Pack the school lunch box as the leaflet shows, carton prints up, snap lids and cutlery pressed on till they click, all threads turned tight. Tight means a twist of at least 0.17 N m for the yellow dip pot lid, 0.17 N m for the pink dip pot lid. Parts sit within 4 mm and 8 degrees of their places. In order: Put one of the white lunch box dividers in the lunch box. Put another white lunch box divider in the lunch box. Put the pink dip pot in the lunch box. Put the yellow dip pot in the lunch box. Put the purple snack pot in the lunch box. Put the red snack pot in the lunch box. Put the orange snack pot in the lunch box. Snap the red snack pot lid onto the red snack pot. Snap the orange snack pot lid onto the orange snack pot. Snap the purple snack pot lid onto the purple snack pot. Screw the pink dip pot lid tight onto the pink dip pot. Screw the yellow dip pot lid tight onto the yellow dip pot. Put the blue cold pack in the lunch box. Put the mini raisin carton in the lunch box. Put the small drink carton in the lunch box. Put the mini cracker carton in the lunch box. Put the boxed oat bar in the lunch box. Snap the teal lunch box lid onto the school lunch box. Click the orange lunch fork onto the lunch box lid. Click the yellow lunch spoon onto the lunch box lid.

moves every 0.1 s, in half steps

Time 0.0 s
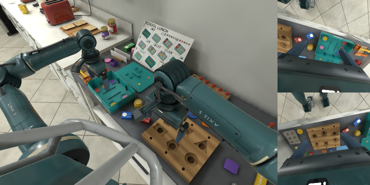C548 R518608313501600500429500570110e563565255 L451620379500600500429500570110e387578341

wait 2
L498502500
L496504498498502498500
L494506498e490510497
L492508499498504496500e488512495
L490510497498504494500e486516495
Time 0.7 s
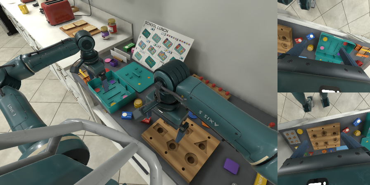C548 R518608313501600500429500570110e563565255 L450621379502600500429501571110e386580341

L490514495496506494500e484522495
L491516493495508492500e484528497
L493518492493510492500e484532499
L495522490493512490500e488532501
L499526488493516490500e488536501
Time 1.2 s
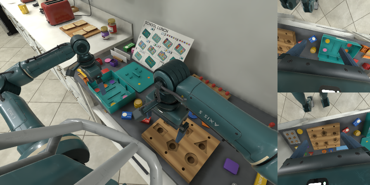C548 R518608313501600500429500570110e563564255 L448625377508599495435510576110e381587340

L507526486493518488500e490544505
L513526483493520488500e495546508
L521526481495524488500e501546512
L529524480495528488500e505546516
L535522478495530488500e509544519
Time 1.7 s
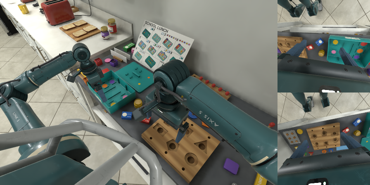C548 R518608313501600500429500570110e563565255 L451632373517598487453520586110e381600342

L540520475497532488500e518538523
L544516473499536488500
L548512471501538490500e528534528
Re500498498 L550506471503540492500e534526530
L550504471503542492500e538518532
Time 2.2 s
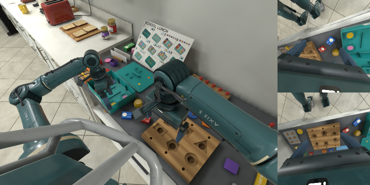C548 R518608313501600500429501570110e563564255 L464637365521595479487524596110e387609349

Re498500500 L554498466506546494500e544508533
L552494466510544495500e544498533
L544492471512540497500e540492527
Re500496500 L538492471512540499500e542486525
Re498498500 L534490474512538501500e540480521
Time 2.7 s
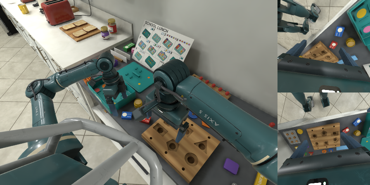C548 R518608313501600500429501570110e563564255 L477636357515597479528516595110e399608357

L531488478512534501500e539478517
L525488480514532503500e537474516
Re502506502 L521490483514530505500e533470512
L517490485514528505500e527464508
L511488489512524505500e524472506
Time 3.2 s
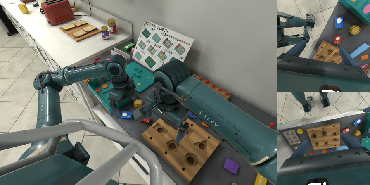C548 R518608313501600500429500570110e563565255 L483633352508599488552507585110e408601361

L507488491512520505500e522474505
L506492494510518505500e516470501
L506494494510516505500e514474501
L504494496508512503500
L502494498506508504500e506484500
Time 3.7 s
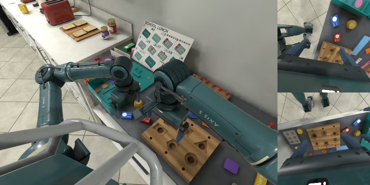C548 R518608313501600500429500570110e563564255 L485630350501600498567501574110e413594362

L500496500504504502500
L500498500502502500500
L500500500
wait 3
B500501499
B499503498
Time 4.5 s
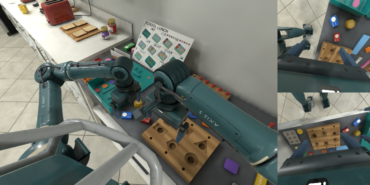C548 R518608313501600500429500570110e563565255 L485630350500600500569500573110e413593362

B498506497
B497508495
B497509494
B497511493
B496513492
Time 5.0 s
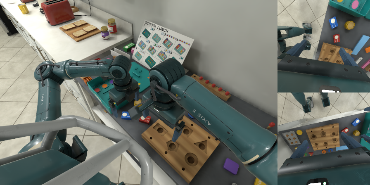C548 R515608314501600500430500572110e559565255 L483630351500600500570500571110e411593365

B495515491
B494517490
B494519488
B494520487
B493522486
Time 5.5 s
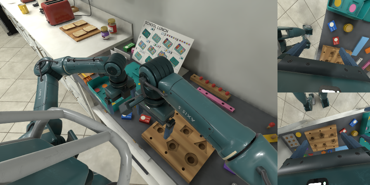C548 R510608317501600500433500574110e551565256 L479630355500600500573500569110e408593371

B493523485
B492525484
B492526484
B491528483
B491530481
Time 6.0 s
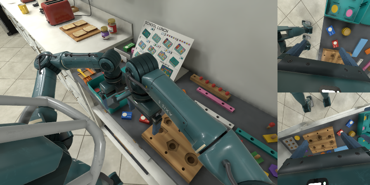C548 R501608321501600500438500578110e539565258 L473630361500600500577500564110e403593382

B490531480
B490532480
B489533479
B489535478
B489536478
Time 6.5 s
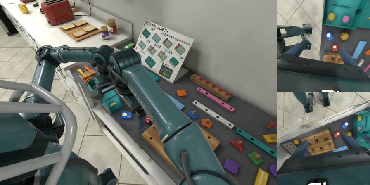C548 R492608326501600500443500582110e523565261 L467630368500600500581500558110e398593395

B489537477
B489537477
B488538476
B488539476
B488540475
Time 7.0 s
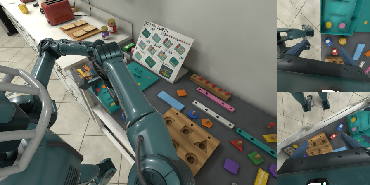C548 R480608335501600500452500588110e506565266 L459630379500600500587500550110e393593411

B488540475
B488541474
B487541474
B487541475
B487541475
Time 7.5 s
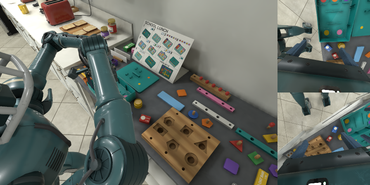C548 R469608345501600500460500592110e488565274 L452630391500600500591500542110e390593429

B488541474
B488541474
B487542474
B487541474
B488540475
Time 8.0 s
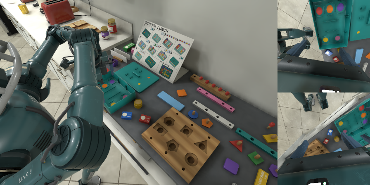C548 R458608356501600500469501595110e471565283 L446630403500600500595500533110e388593447

B488540475
B488540475
B488539475
B488539476
B488538477
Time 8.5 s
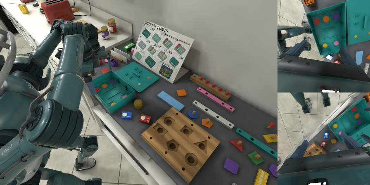C548 R450608367501600500479500598110e456565293 L442630415500600500597500524110e388593464

B489537477
B489536477
B489535478
B489534479
B490533480
